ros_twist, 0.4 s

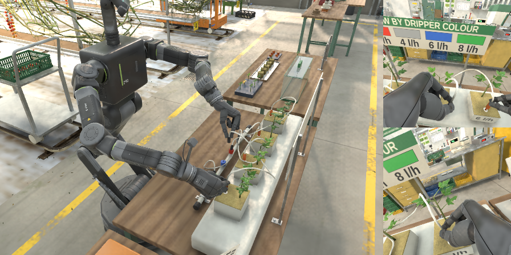R 709 -314 192, 31 75 -58, 91 -42 -6, 0, tips 16 38 125, 18 50 125, 7 45 65, -10 42 57, -21 41 52. L 651 -148 275, 24 -59 -77, -93 -38 1, 0, tips 15 -36 125, 17 -53 126, 6 -44 68, -10 -41 61, -22 -40 55. Base. Camera 953 -1012 917, -40 73 -56, 88 47 -1

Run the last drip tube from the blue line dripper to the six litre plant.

right_twist: {linear: {x: -0.001, y: -0.001, z: -0.006}, angular: {x: 0.00, y: 0.00, z: 0.00}}
right_gripper: {position: 0.000}
right_thumb: {thumb_x: 0.001, thumb_y: 0.010, thumb_z: -0.005}
right_index: {index_x: 0.002, index_y: -0.007, index_z: -0.005}
right_middle: {middle_x: 0.000, middle_y: 0.000, middle_z: -0.003}
right_ring: {ring_x: 0.000, ring_y: 0.002, ring_z: -0.001}
right_little: {little_x: -0.001, little_y: 0.002, little_z: -0.002}
left_twist: {linear: {x: -0.001, y: 0.000, z: 0.000}, angular: {x: 0.00, y: 0.00, z: 0.00}}
left_gripper: {position: 0.000}
left_thumb: {thumb_x: 0.000, thumb_y: 0.000, thumb_z: 0.000}
left_index: {index_x: 0.000, index_y: 0.000, index_z: 0.000}
left_middle: {middle_x: 0.000, middle_y: 0.000, middle_z: 0.000}
left_ring: {ring_x: 0.000, ring_y: 0.000, ring_z: 0.000}
left_little: {little_x: 0.000, little_y: 0.000, little_z: 0.000}
cmd_vel: {linear: {x: 0.000, y: 0.000}, angular: {z: 0.000}}
